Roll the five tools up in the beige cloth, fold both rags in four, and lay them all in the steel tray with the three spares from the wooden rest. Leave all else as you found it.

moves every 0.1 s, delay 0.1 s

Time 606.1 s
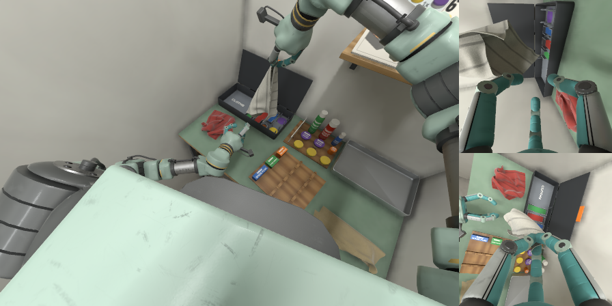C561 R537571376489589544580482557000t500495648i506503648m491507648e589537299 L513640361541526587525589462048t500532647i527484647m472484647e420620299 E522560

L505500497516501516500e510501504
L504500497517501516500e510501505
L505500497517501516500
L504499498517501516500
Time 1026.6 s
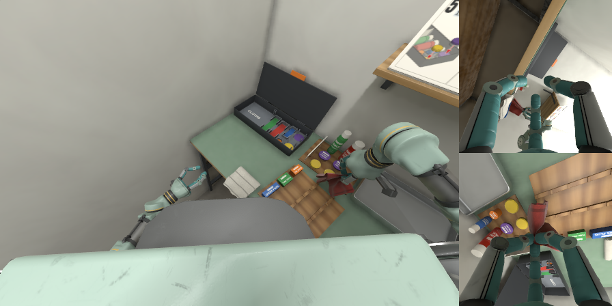C556 R606630312511598517402508519001t500490644i509503643m493503642e637594247 L468669334571500571438451562034t500525647i521488647m478488647e414636231 E497556

R514500490
R505499496501497498500
hold
hold
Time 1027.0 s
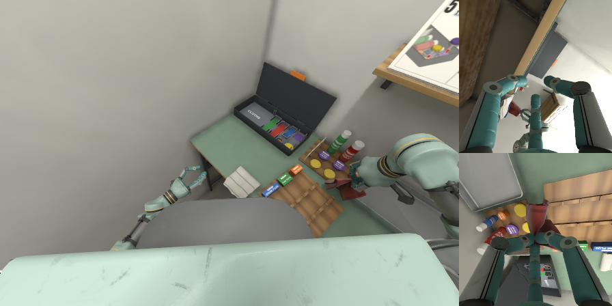C556 R613631309513597521401511509001t500490644i509503644m493502642e634599238 L468669334571500571438451562034t500525647i521488647m478488647e414636232 E497556

hold
hold
hold
hold
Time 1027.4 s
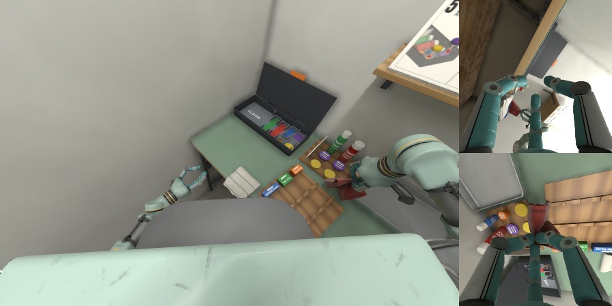C556 R613631309513597521401512508001t500490644i509503644m493502642e634599238 L468669334571500571438451562034t500525647i521488647m478488647e414636231 E497556

hold
hold
hold
hold
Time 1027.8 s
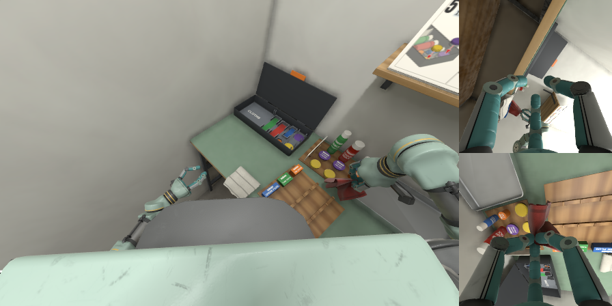C556 R613631309513597521401512508001t500490644i509503644m493502642e634599238 L468669334571500571438451562034t500525647i521488647m478488647e414636231 E497556

hold
hold
hold
hold
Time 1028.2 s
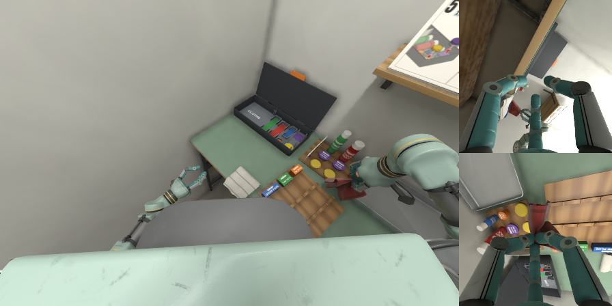C556 R613631309513597521401512508001t500490644i509503644m493502642e634599238 L468669334571500571438451562034t500525647i521488647m478488647e414636231 E497556

hold
R510499491500502499500e496507489
R522499483501503499500
R531501477501505499500
R534501476501505499500
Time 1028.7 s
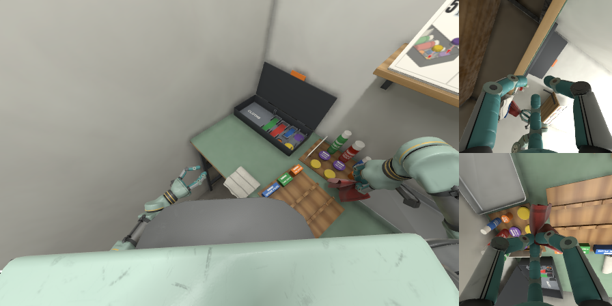C556 R619631305515597521401512511001t500490644i509503644m493502642e632602232 L468669334571500571438451562034t500525647i521488647m478488647e414636231 E497556

R534502479501505498500e491507471
R534502482502505498500e491506476
R534503484501506498500e491507481
R535503485501507499500e489510486
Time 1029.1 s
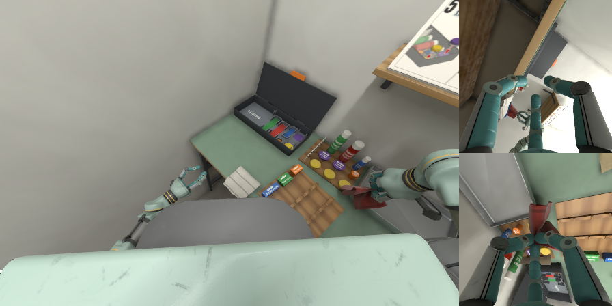C556 R629632300517596522402513516001t500490644i509503644m493502642e629604225 L468669334571500571438451562034t500525647i521488647m478488647e414636232 E497556

R535504487500508499500e489511492
R535505490500508499500
R532507494500509499500
R528508499500508500500
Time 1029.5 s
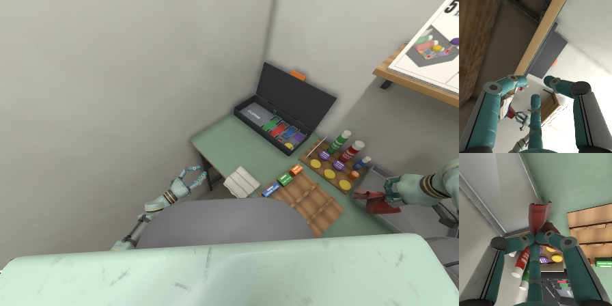C556 R641634297519596520404514525001t500491644i509503644m493502642e626607221 L468669334571500571438451562034t500525647i521488647m478488647e414636232 E497556

R524508504500506500500
R520508509
R518509511501501499500e492514519
R517510512
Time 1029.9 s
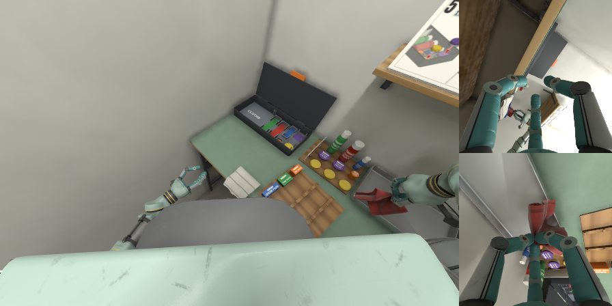C556 R649637298520596519406514531001t500491644i509503644m493502642e624610224 L468669334571500571438451562034t500525647i521488647m478488647e414636232 E497556

R516511513
R516511513501500499500
R515511512
R515512512501500498500
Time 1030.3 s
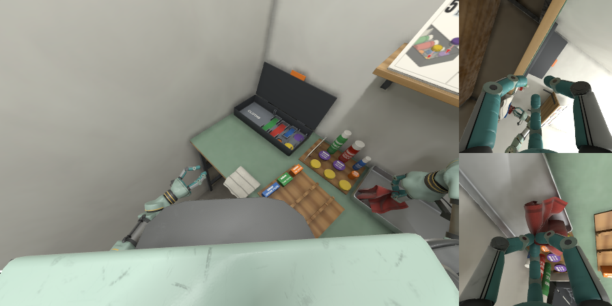C556 R654641303520596520406514531001t500491644i509503644m493502642e622614230 L468669334571500571438451562034t500525647i521488647m478488647e414636231 E497556

R514512512
R514512512
R514512511e495506517
R513512511
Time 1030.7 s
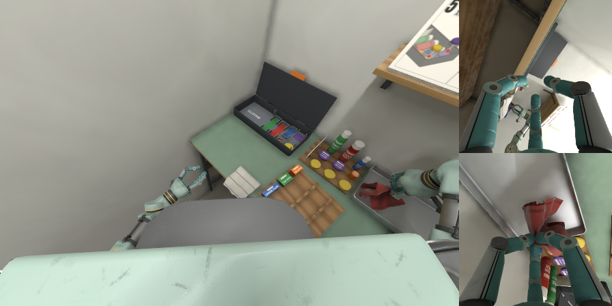C556 R660646307522596520406515531001t500491644i509503644m493502642e620616236 L468669334571500571438451562034t500525647i521488647m478488647e414636231 E497556

R513513510501500499500
R512513511
R512513510
R512512510
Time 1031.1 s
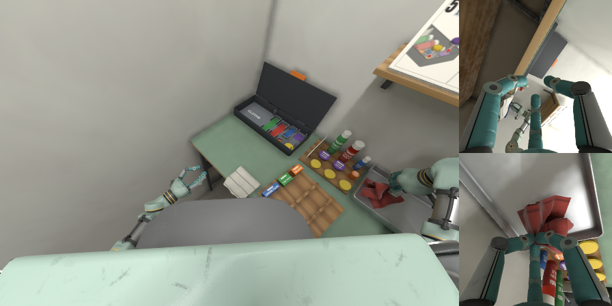C556 R664651311522595521406515531001t500491644i509503644m493502642e619617240 L468669334571500571438451562034t500525647i521488647m478488647e414636231 E497556

R512512509
R512511509501500499500
R511511509
R511510509
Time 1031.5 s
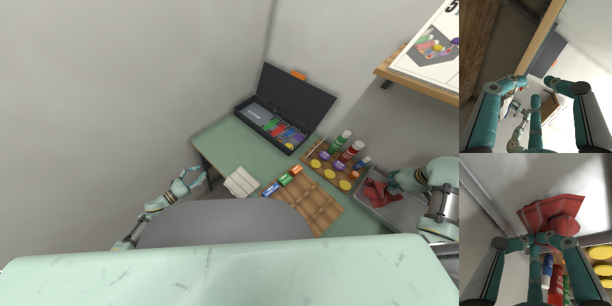C556 R668655314522595521406515531001t500491644i509503644m493502642e619617244 L468669334571500571438451562034t500525647i521488647m478488647e414636231 E497556

R511510509
R511510509
R510509509
R510509508
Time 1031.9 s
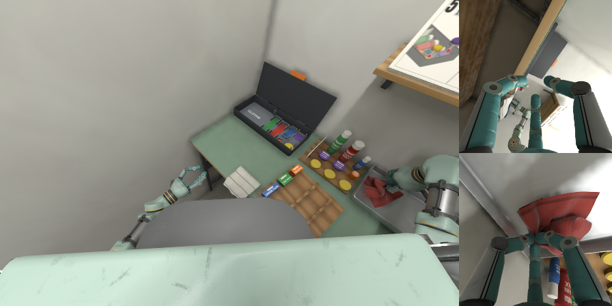C556 R672659318522595521406515531001t500491644i509503644m493502642e620616247 L468669334571500571438451562034t500525647i521488647m478488647e414636231 E497556

R510508508
R510508508
R509508507
R509508507
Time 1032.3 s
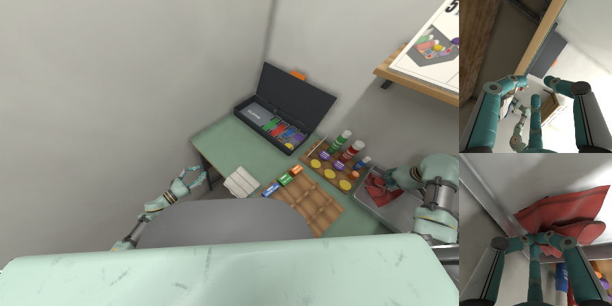C556 R676663321523595521406515531001t500491644i509503644m493502642e621614252 L468669334571500571438451562034t500525647i521488647m478488647e414636231 E497556

R509507507
R508506507
R506504505
hold
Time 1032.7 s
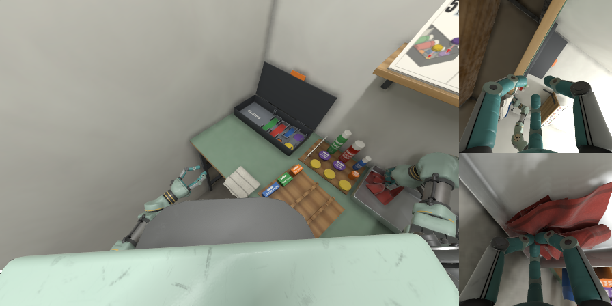C556 R679666323522595521406515531001t500491644i509503644m493502642e622613255 L468669334571500571438451562034t500525647i521488647m478488647e414636231 E497556

hold
hold
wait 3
R497499499
hold
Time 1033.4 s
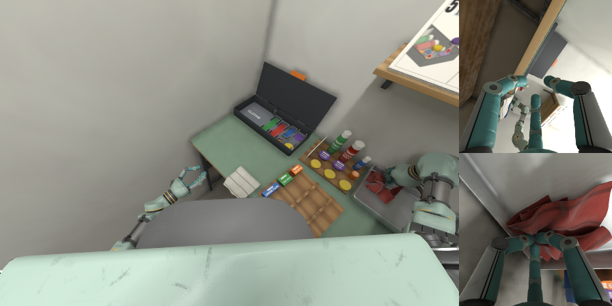C556 R679666324523595521406515531001t500491644i509503644m493502642e622612256 L468669334571500571438451562034t500525647i521488647m478488647e414636231 E497556

hold
hold
hold
E498499
E481498
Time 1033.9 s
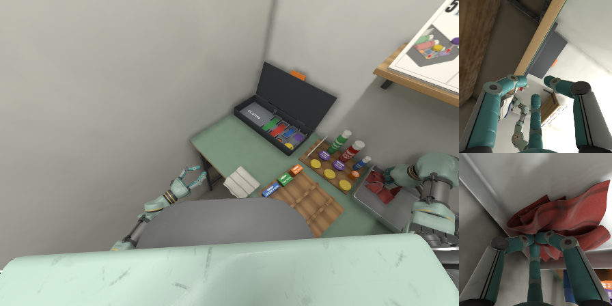C556 R679666324523595521406515531001t500490644i509503644m493502642e622612256 L468669334571500571438451562034t500525647i521488647m478488647e414636231 E497556

E452495
E418492
E393489
E384488
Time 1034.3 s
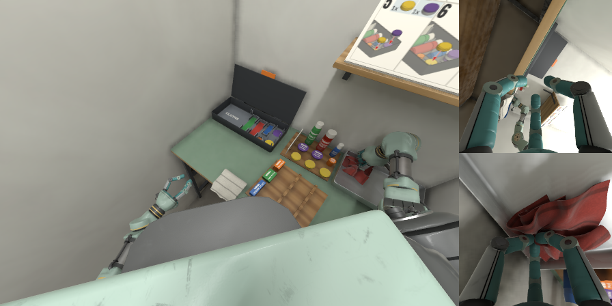C555 R659666350519595525403515516001t500490644i509503644m493502642e613613274 L450669328559500580430451552034t500525647i521488647m478488647e412636218 E484555

E395489
E424492
hold
hold
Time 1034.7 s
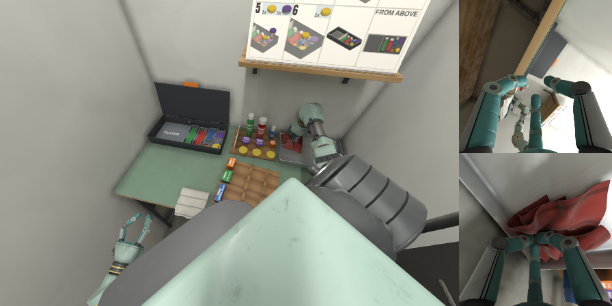C553 R593667407506595530405515471001t500490644i509503644m493502642e585613319 L415669294517500598414451515034t500525647i521488647m478488647e430636179 E459552

hold
hold
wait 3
R500496499 L500496499
R500489499e496492501 L500490499e499491500
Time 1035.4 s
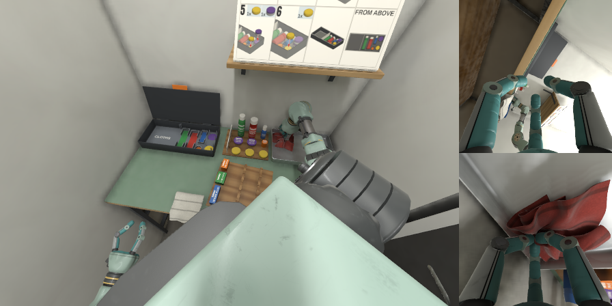C552 R581667412504595531407515465001t500490644i509503644m493502642e579613324 L411669288511500599413451510034t500525647i521488647m478488647e433636174 E458552

R500480499e496484501 L500481499e499482500
R500473499e497476501 L500474498e500475500
R500472499e498473501 L500473498e500473501
R500478498e498476501 L500478498e501476503
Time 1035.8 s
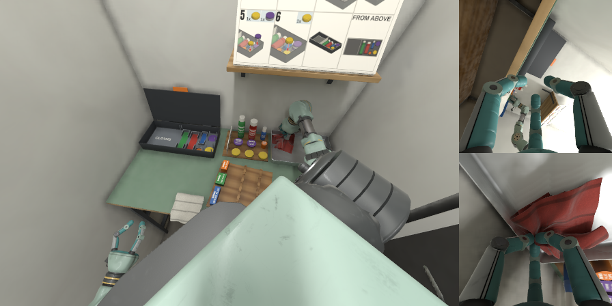C552 R580662413504595531407515466001t500491644i509503644m493502642e577608324 L409665289511500599413451510034t500525647i521488647m478488647e431631175 E458552

R500486498e498484501
Re499492501
hold
hold
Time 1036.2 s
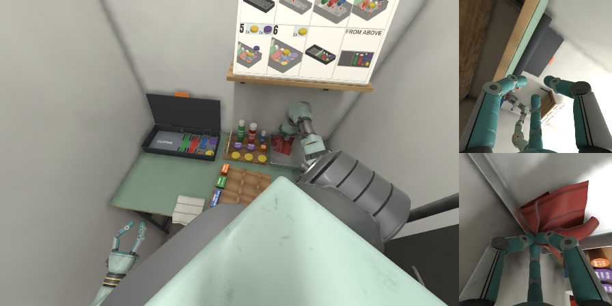C552 R582666410505595531407515468001t500491644i509503644m493502642e577612321 L408669290514500599413451512034t500525647i521488647m478488647e428635176 E458552

L500498499
hold
hold
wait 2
R498492494502500500500
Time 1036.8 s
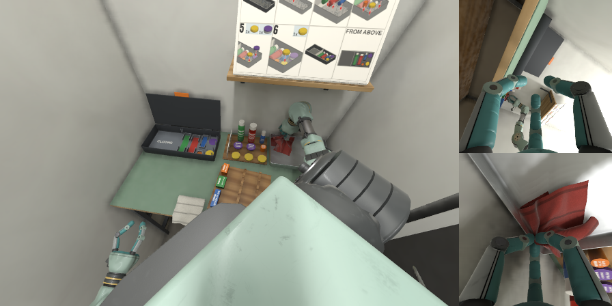C552 R581667412505595531407515466001t500491644i509503644m493502642e578613323 L410669289512500599413451510034t500525647i521488647m478488647e431636175 E458552

R497485488503500499500
R496481482504500499500
R496479479505500499500
R496479477505500499500
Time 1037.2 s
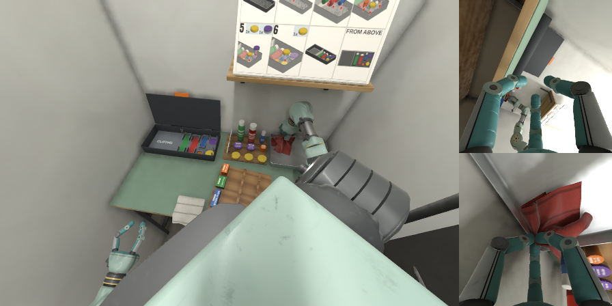C552 R580663408505594534407517467001t500491644i509503644m493502642e580616317 L410669289512500599413451510034t500525647i521488647m478488647e431636175 E458552

R496478477505500499500
R495478475505500500500
R495477473504500500500
R495476470504500499500e506510476
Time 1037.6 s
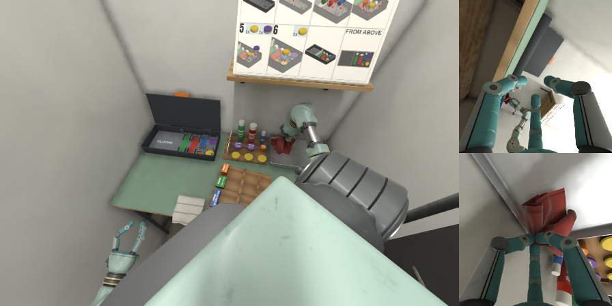C552 R579656400507592539407520469001t500491644i509503644m493502642e582618309 L408669290514500599413451512034t500525647i521488647m478488647e428636176 E458552

R494476468504500499500
R494478467504500499500
R494481467503500500500
R494484469500500500500
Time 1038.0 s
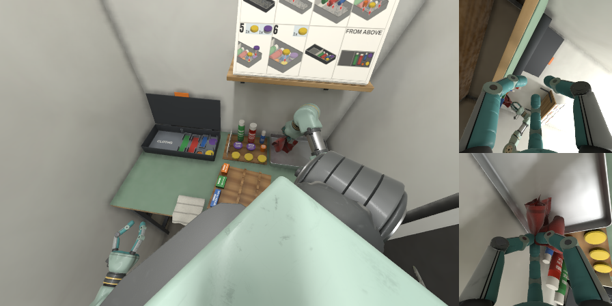C552 R577649391508590543407522470001t500491644i509503644m493502642e584621301 L408669290514500599413451512034t500525647i521488647m478488647e427636176 E458552

R494487470496500501500
R493489471493500501500e506498495
R491490471492500501500
R490491472492500501500
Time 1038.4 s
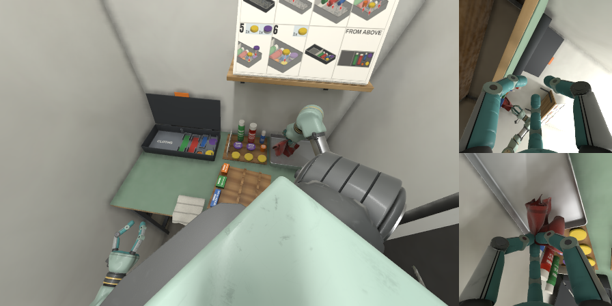C552 R575645381507591541407521470001t500491644i509503644m493502642e586621296 L408669290514500599413451512034t500525647i521488647m478488647e427636176 E458552

R490492472492500501500
R490493474491500501500
R491495475491500501500
R491497477490500502500e518483504
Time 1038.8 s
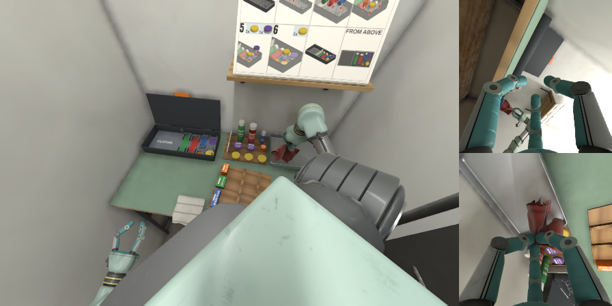C552 R572643372506594533407517469001t500491644i509503644m493502642e591619294 L408669290514500599413451512034t500525647i521488647m478488647e428636176 E458552

R491499479490500502500
R491501480489500502500
R491502481489500502500
R491504482489500502500
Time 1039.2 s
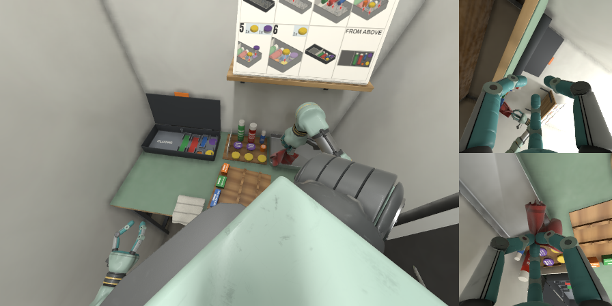C552 R568643365504597522406511467001t500491644i509503644m493502642e597613296 L408669290514500599413451512034t500525647i521488647m478488647e427636176 E458552

R492505484490500502500
R491507485490500502500
R492508487490500501500
R494506490492500501500
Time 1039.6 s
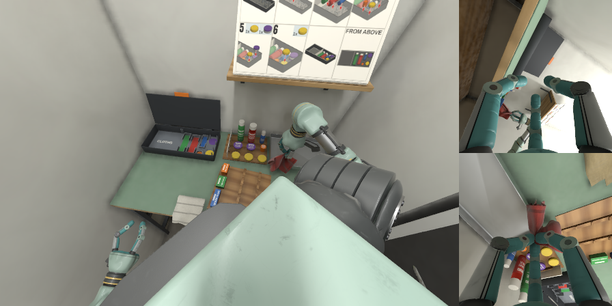C552 R565645360502599510406505466001t500491644i509503644m493502642e601608298 L408669290514500599413451512034t500525647i521488647m478488647e427636176 E458552

hold
hold
hold
hold
